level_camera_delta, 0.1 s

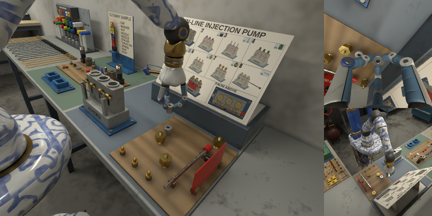R 52 341 560, 1 100 0, 70 -1 71, 24, tips 0 -20 146, 17 10 146, -18 10 146. Base. Camera 1237, 4 54 84, 100 -7 0

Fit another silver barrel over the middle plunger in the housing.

R458466507500500501485t500507497i490495495m511494495 B500500500
